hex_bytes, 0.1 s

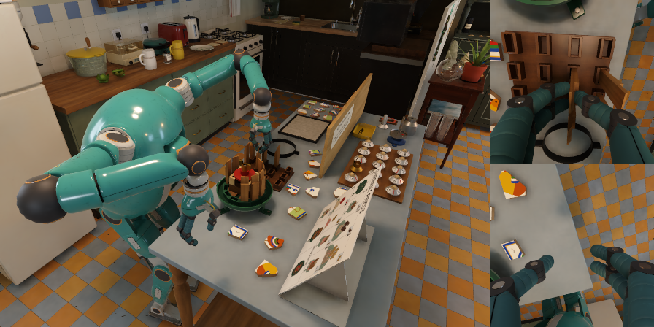R -113 619 571, 0 100 0, -71 0 -71, 45, tips 0 -32 145, 12 31 147, -12 31 147. L 70 682 1112, 0 100 0, -86 0 50, 3, tips 0 9 146, 12 -10 147, -12 -10 147. Base. Camera 803, 1 57 82, 100 -1 0

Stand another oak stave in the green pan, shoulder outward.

800800800800800800A478008008008008008008008008007FF7FF72E800800800FF78007AE7C78008447D68008447D6800800800
